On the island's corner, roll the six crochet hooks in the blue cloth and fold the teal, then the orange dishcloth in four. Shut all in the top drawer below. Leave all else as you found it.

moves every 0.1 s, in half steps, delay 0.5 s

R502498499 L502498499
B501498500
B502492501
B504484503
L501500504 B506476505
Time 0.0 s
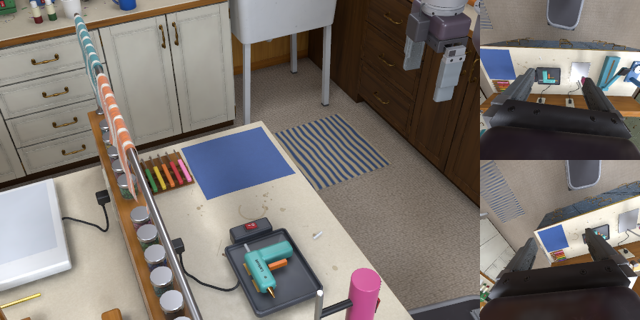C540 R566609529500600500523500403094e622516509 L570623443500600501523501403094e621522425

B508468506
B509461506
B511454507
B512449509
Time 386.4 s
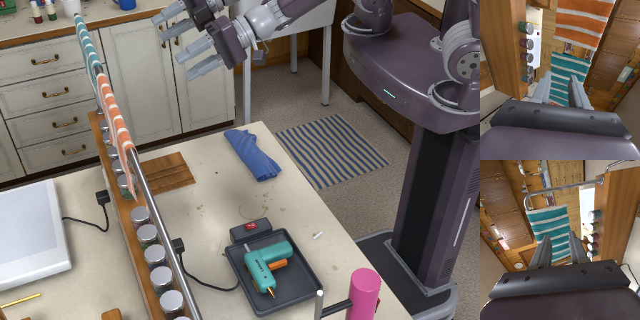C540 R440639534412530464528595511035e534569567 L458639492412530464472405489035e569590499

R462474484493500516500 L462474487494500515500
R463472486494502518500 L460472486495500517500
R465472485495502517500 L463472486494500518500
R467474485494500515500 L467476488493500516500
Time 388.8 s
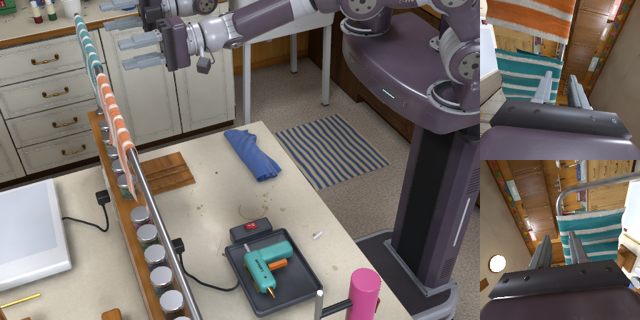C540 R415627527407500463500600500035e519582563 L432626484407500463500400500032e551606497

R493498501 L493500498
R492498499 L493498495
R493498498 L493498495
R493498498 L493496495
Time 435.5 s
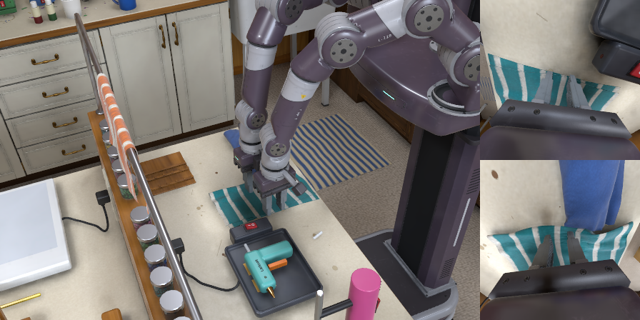C540 R497745511502600496589501546030e514622529 L507744491498600505411500454030e541626488

hold
hold
L503502500
R503504500500500500496 L503502500500500500497
L503504500
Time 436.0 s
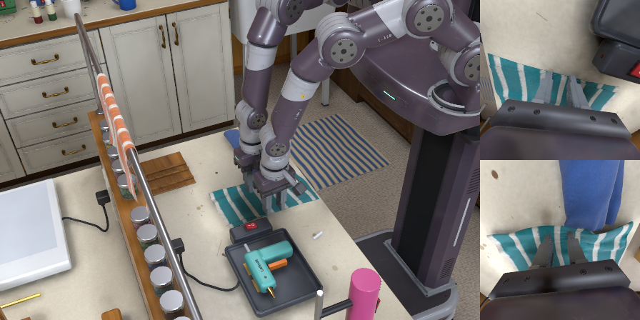C540 R497745511502600496589500546030e514622529 L507745491498600504411500454030e541626488

R503504500500500500496 L503504500500500500496
hold
R502502499500500500496 L503502500500500500496
hold
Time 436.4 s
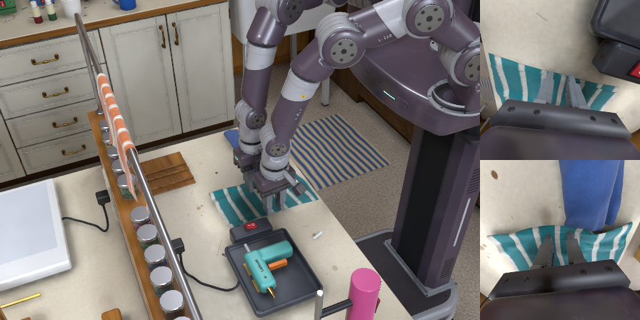C540 R497745511502600495589500546023e514622529 L507744491497600504411500454023e541626488

R501504502500500500497 L503504500500500500497
R501504502
R501504502500500500496 L503504500500500500496
hold
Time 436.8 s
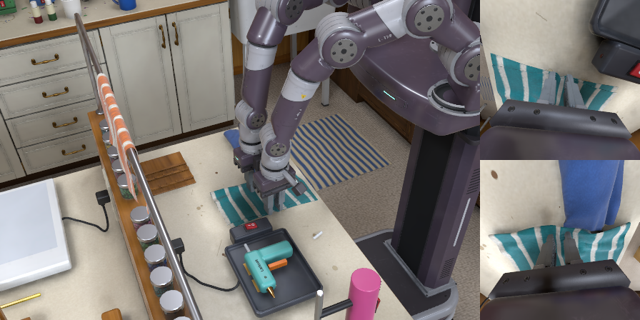C540 R497745511502600496589500546016e514622529 L507744491497600504411500454016e541626488

R501504502500498500497 L503504500499500498497
hold
R501504502500500500497 L503502500500500500497
hold
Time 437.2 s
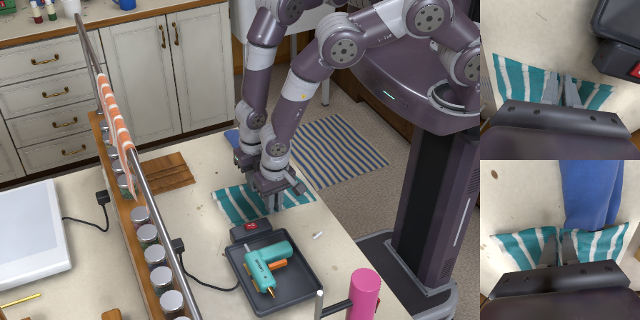C540 R497745511502600496589500546011e514622529 L507744491497600504411500454010e541626488

R504504502500500500504 L503504500502500499507
hold
R501502502500500500497 L503504500500500500497
R501504502
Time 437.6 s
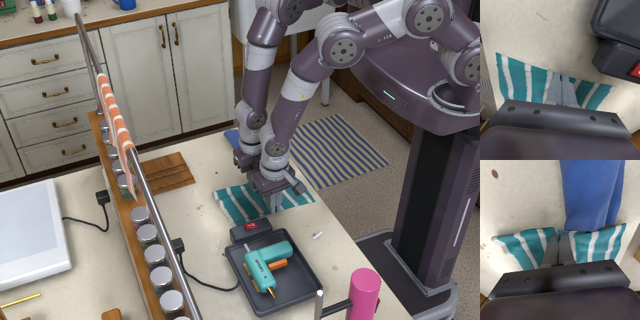C540 R497745511502600496588500547006e514623529 L507745491498600504411500454004e541626488

hold
R504504502500500500504
hold
hold
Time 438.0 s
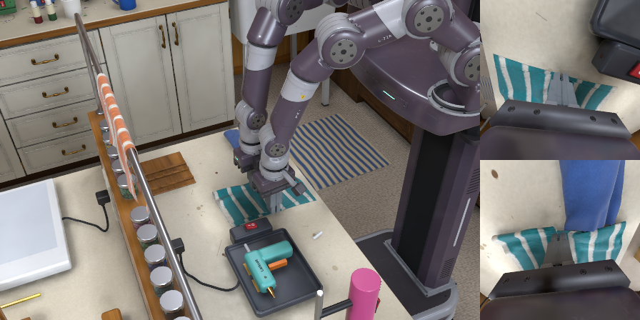C540 R497745511502600496589500546003e514622529 L507745491498600505411500453004e541626488

hold
hold
hold
hold
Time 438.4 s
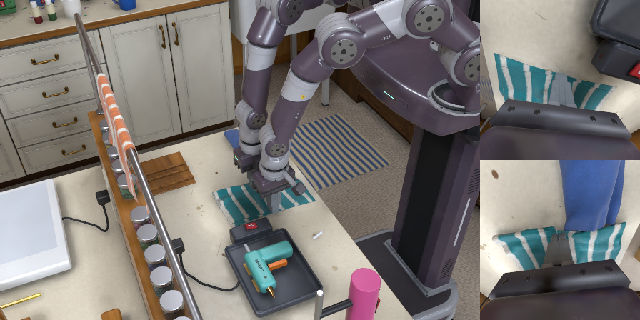C540 R497745511501600496589501546002e514622529 L506745490498600505411500453000e541626488

R501498502 L504498502
R501492502 L504492502
R503488500 L503486500
R503486500 L503484500
R503486500 L503484500
R501486502 L501484502
R501486502 L500484500
R501486502 L500486500
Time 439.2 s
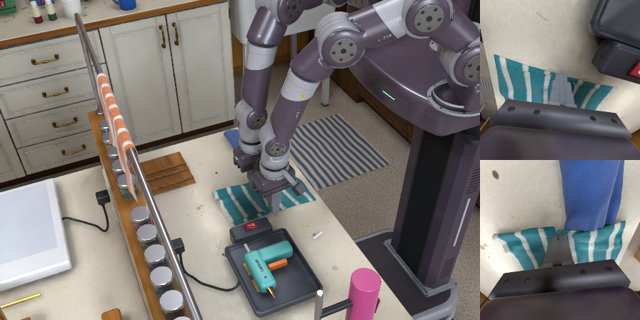C540 R497744511502600496589500546002e515621529 L507744491498600505411500453000e541625488

hold
L501496502
hold
hold
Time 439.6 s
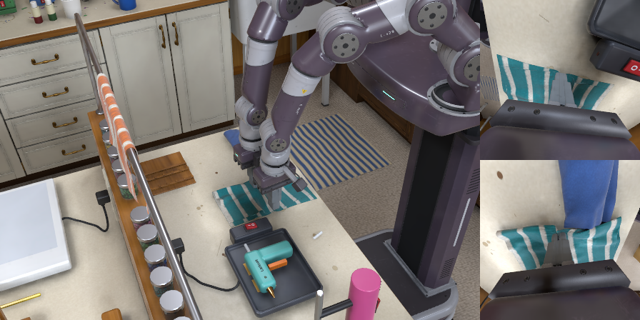C540 R497741511502600496589500546002e515619529 L507740491498600505411500453000e542622488

R501500502497500500510 L501496502499500498513
R501500502497500500522 L503494503497502500525
R500502503 L503496503497502500500
R500504503499500498512 L503498503499500498513
R501504502 L501498502499500498500
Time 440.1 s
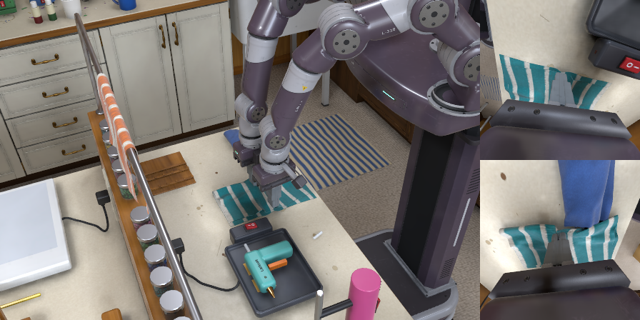C540 R497740511502600496589500546002e515618529 L507739491498600505411500453000e542621488

R501502502497502500500
R501504502 L504500502
R503504503 L504504502
R503504503 L501508502
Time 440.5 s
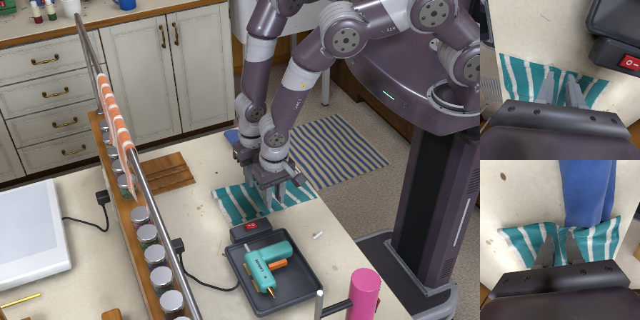C540 R497740511502600495589501546024e515618530 L507738491498600503411500454025e542621489

R501504502 L501512502
R501504502 L503518503
R501504502 L503518503
L501510502
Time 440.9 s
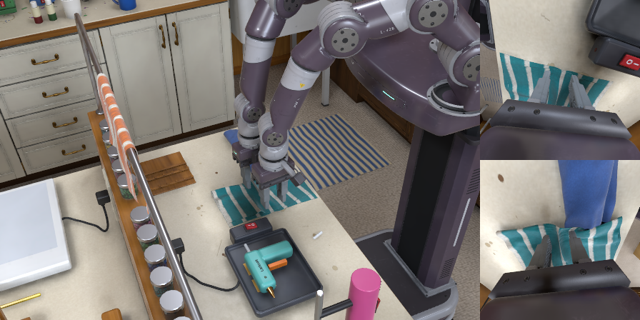C540 R497742511503600493589501545036e514619531 L507739491499600503411500454038e542621489

hold
L502498499498502501500
hold
L501498502500500500500
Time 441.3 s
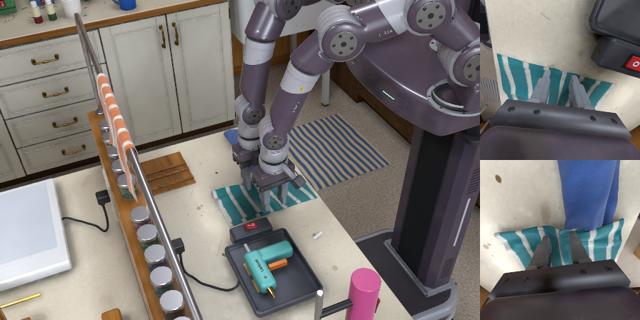C540 R497743512503600493589501545036e514621531 L507742492499600503411501454038e541624490

hold
hold
hold
R503500500 L503500500
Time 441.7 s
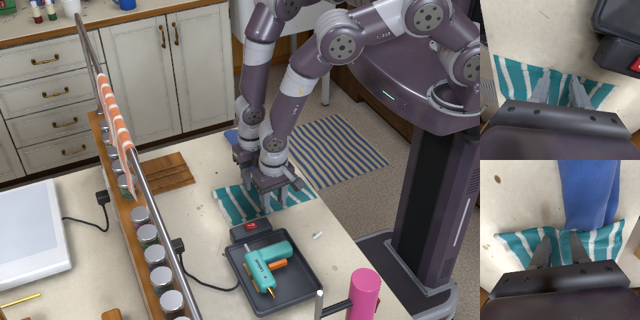C540 R497743512503600493589501545036e514621531 L507743492499600502411500455038e541625490

R503502500 L503502500
R501504502
L500502500
R502502499
R502502499 L503502500
R503502500 L503502500
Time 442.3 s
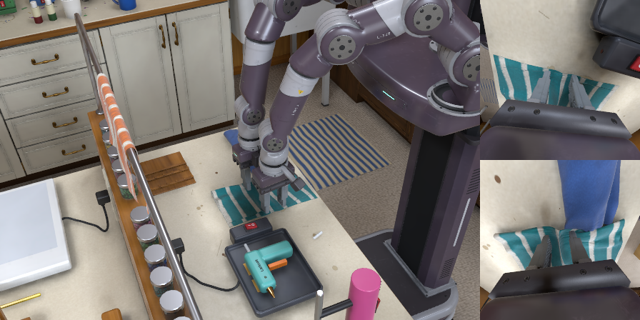C540 R497743512503600493589501545036e514621530 L507743492499600502411500455038e541625490

L503502500
R501502502
L501500502
hold
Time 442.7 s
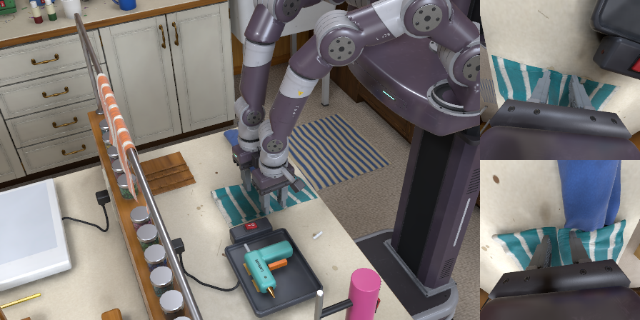C540 R497744511503600493589501545036e514622530 L507744492499600502411500455038e541626490

hold
R503502500500500500495 L503500500500500500495
hold
L501502502
hold
R500502500500500500497 L503502500500500500497
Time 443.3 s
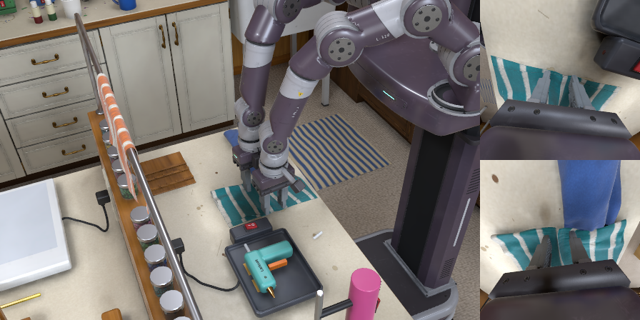C540 R497744511503600493589500545036e513622530 L507744492499600502411500455038e541626490

hold
R500502500498500501496 L503502500500500500496
hold
R500502500498500501496 L502502499500500500496
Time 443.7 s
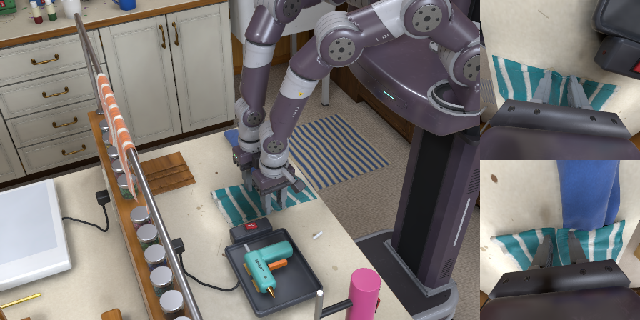C540 R497744511503600493589500545031e513622530 L507745492499600502411500454033e541626490

hold
R500502500500500500496 L501502502500500500496
hold
R503502500500500500496 L503502500500500500496
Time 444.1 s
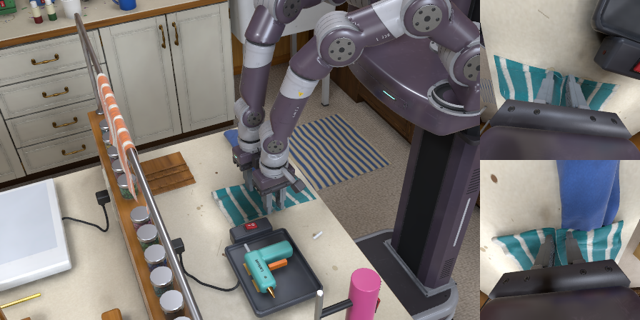C540 R497744512503600493589500545025e513622530 L507745492499600502411500454027e541626490

hold
R501502502500500500496 L503502500500500500496
hold
R503502500500500500497 L503502500500500500497
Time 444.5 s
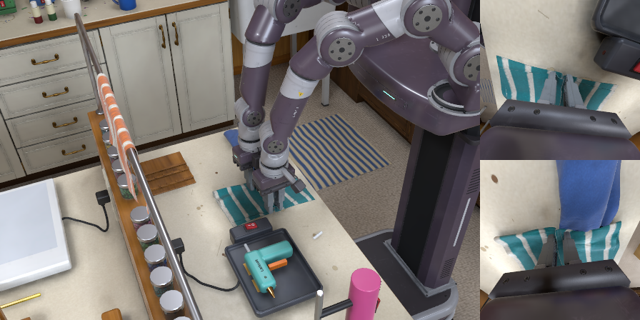C540 R497744511503600493589500545017e513622530 L507745492499600502411500454019e541626490

hold
R501504502500500500497 L503504500499500498497
hold
R503502500 L503502500502500499497
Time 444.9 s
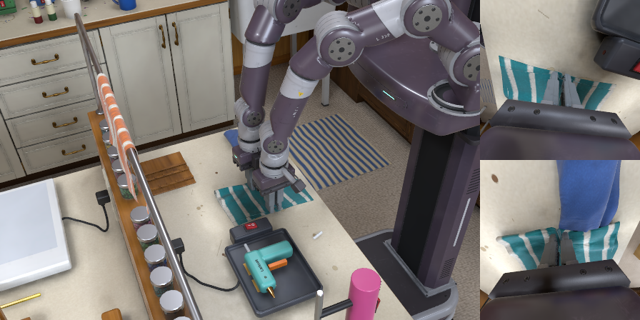C540 R497744511503600493589500545011e513622530 L507745492499600502411500454012e541626490

hold
L503502500500500500500
L503502500
hold
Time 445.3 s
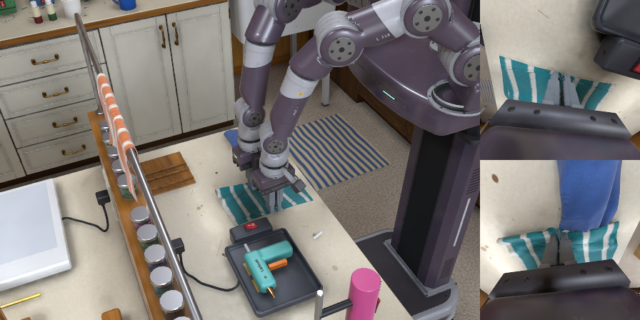C540 R497744511503600493589500545008e513622530 L507745492499600502411500454010e541626490

hold
hold
hold
L503502500500500500495
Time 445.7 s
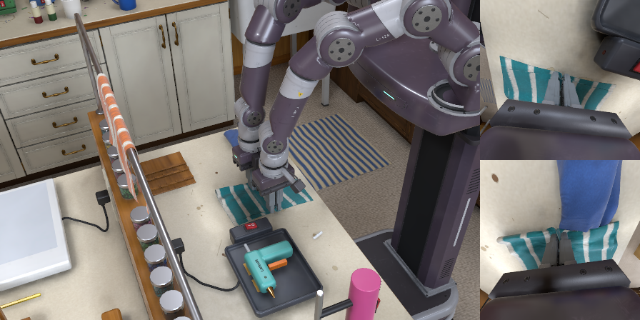C540 R497744511503600493589500545007e514622530 L507745492499600502411500454010e541626490

hold
R501502502
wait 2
L503500500500500500490
R501500502
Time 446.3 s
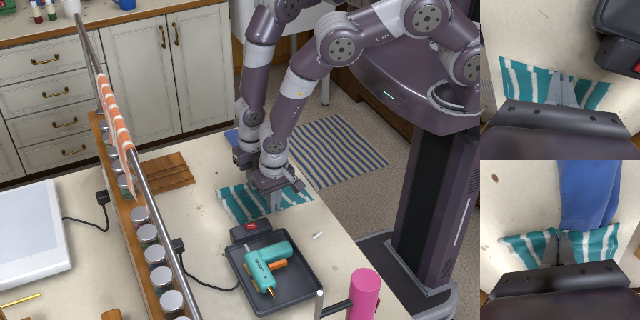C540 R497744511503600493589500545007e514622530 L507745492499600502411500454004e541626490

hold
L503502500
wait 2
R504498499 L503496497
R505492496 L503492495500502500500
R505486493 L501486492
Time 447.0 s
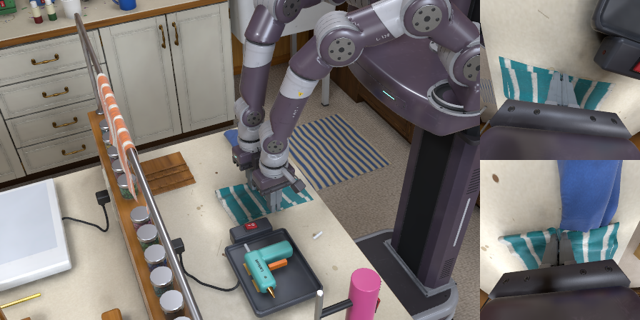C540 R497744511503600493589500545007e513622530 L507745492499600502411500454004e541626490

R505482493501502502500 L501480492500502500500
R505476496 L501474494
R503474497 L499474496
R500468497500502500500 L496468495498502501500
R499462496500504503500 L496462495497504503500
R497456497498504504500 L495454497498504504500
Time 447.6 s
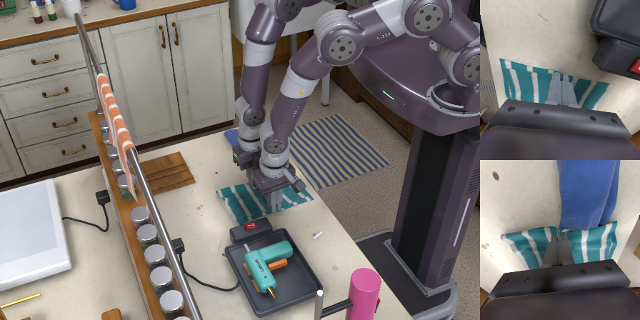C540 R497742510503600493589500545004e515620530 L507743490499600502410500456004e541624489

R496452498498504504500 L493452495498502504500
R493448498498504504500 L491450495498502504500
R492448496498502504500 L489448496498504504500
R492450496497502505500 L490450498497504505500
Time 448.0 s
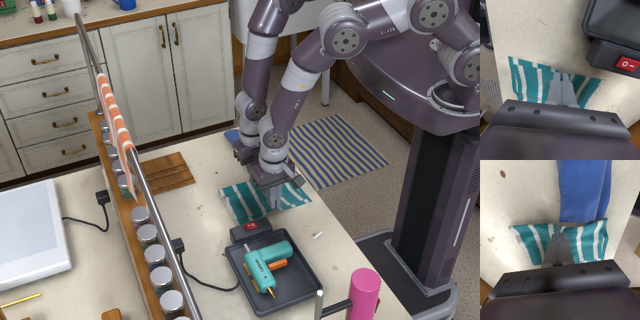C540 R497736509502600494590501543003e516613530 L506736489498600502410499457004e543618488

R489452499498504507500 L489452499497502505500
R488454502498504507500 L484454500498502507500
R486452501498504507500 L481452502496502508500
R484452505498504507500 L480452503496502508500
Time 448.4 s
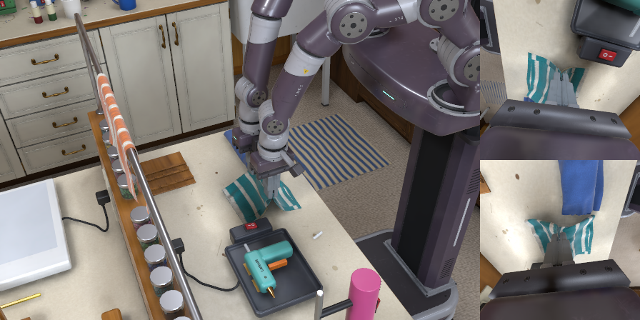C540 R496726509498600492591505541003e519604532 L504726488495600501409496459004e546610488

R484456505498504507500 L483456504498504507500
R491474505498502504500 L490472503498502504500
R497490500 L497490500
hold
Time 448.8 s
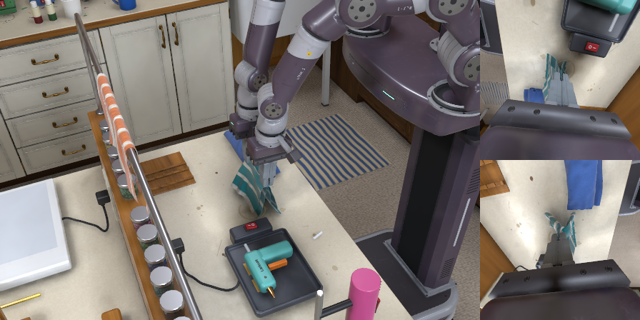C540 R493716508493599490592510539003e522596535 L501716488490600499408491461004e549603489

hold
hold
hold
hold
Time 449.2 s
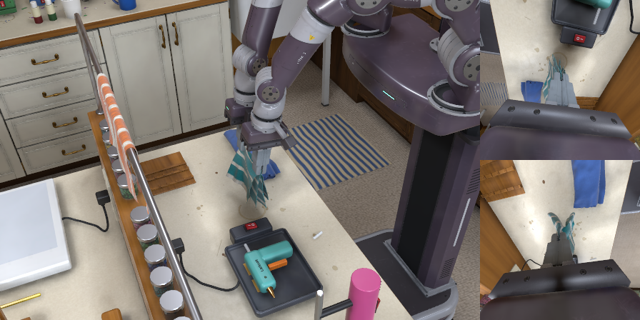C540 R491709509489599489592514536003e524592538 L498709488486599497408486463004e551599490

hold
hold
hold
hold
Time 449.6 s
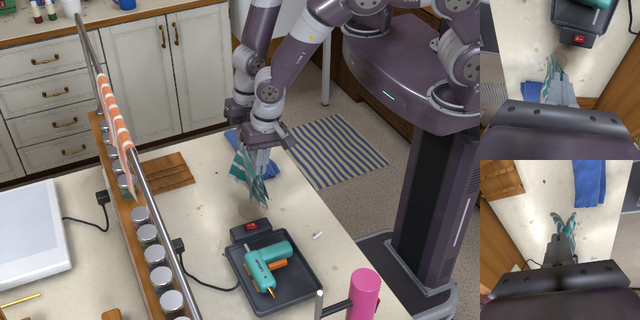C540 R490709509489599489592514536003e524592538 L498709488486599497408486462004e551599490

hold
hold
hold
hold
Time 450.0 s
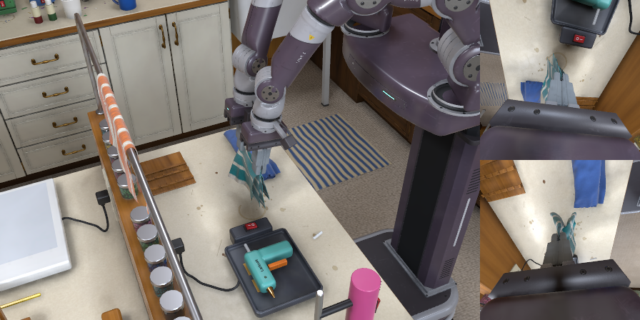C540 R490709509489599489592514536003e524592538 L498709488486599497408486462004e551599490

hold
hold
hold
hold
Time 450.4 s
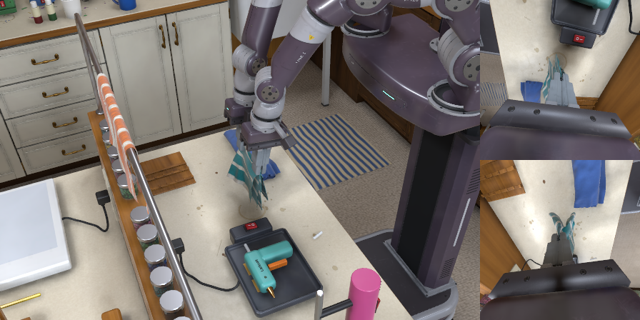C540 R490709509489599489592514536003e524592538 L498709488486599497408486462004e551599490

hold
hold
hold
hold
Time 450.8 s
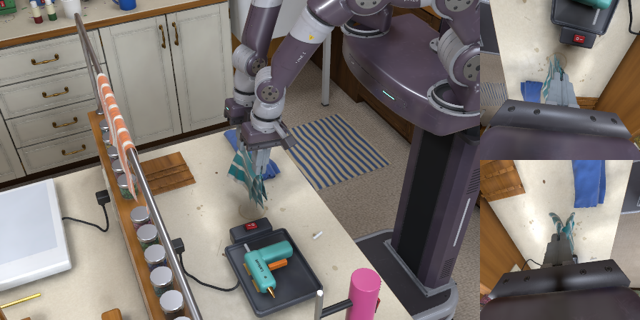C540 R490709509489599489592514536003e524592538 L498709488486599497408486462004e551599490

hold
hold
hold
hold
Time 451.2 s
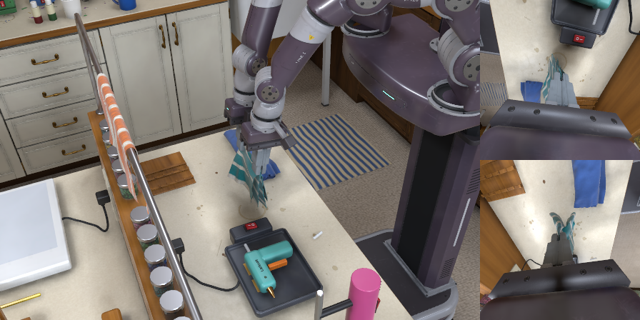C540 R490709509489599489592514536003e524592538 L498709488486599497408486462004e551599490

hold
hold
hold
hold
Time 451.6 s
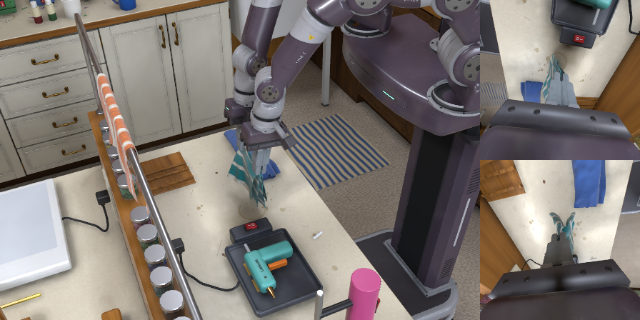C540 R490709509489599489592514536003e524592538 L498709488486599497408486462004e551599490

hold
hold
hold
hold
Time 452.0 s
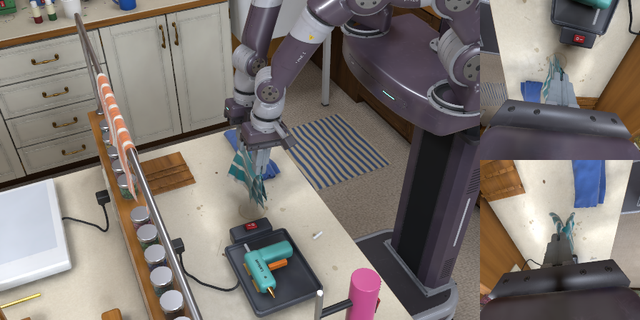C540 R490709509489599489592514536003e524592538 L498709488486599497408486462004e551599490

hold
hold
hold
hold
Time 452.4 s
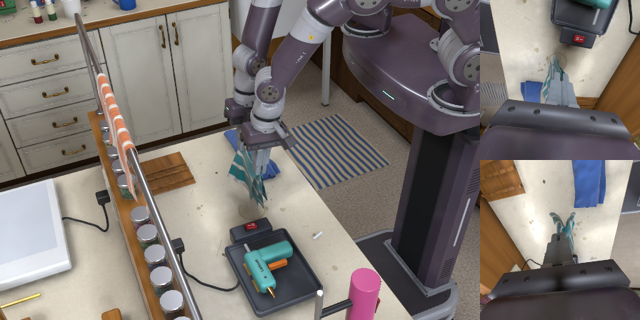C540 R490709509489599489592514536003e524592538 L498709488486599497408486462004e551599490

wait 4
R484496503500500503500 L484496503500500503500
R468494505497500505500 L467494503498500507500
R459496507498500507500 L458496505496500508500
R459496510498500507500 L459496510496500508500
R460496511498502507500 L460496511498500507500
R464496513496502508500 L463496514498500507500
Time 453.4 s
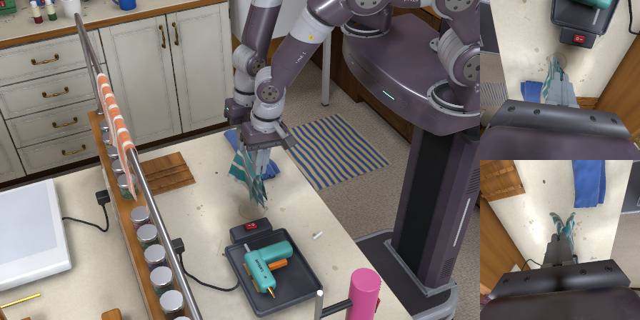C540 R490709509489599489592514536003e524592538 L498709488486599497408486462004e551599490

R467496516496500508500 L466498515496500508500
R468498521498500507500 L467496519498500510500
R466498525498500507500 L466496525499500508500
R465498530498500507500 L464500529498500507500
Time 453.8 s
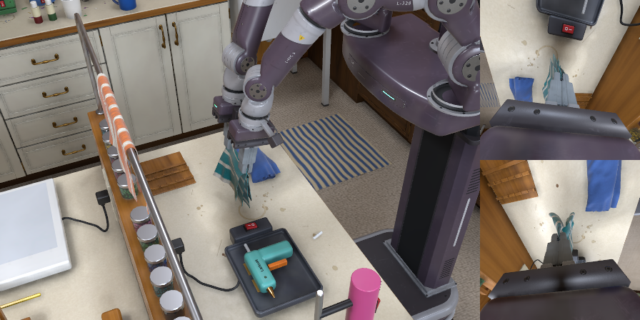C540 R480708511484598487591519536003e520594540 L488708490481598495409481463004e548602491

R463500537 L462500536498500507500
R461500541498502504500 L461500541498500507500
R462502546498502507500 L463502543498500507500
R464502547498500507500 L463504543498500507500
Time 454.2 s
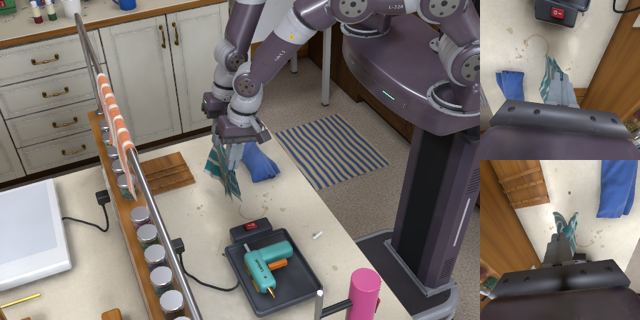C540 R472708515480597484590525535003e517595544 L480708494476597493410475463004e545606494

R467504545498500507500 L467504542498500507500
R472504538498502507500 L472504538498500507500
R481504531499502506500 L478504530498500507500
R488506523499500506500 L486506521
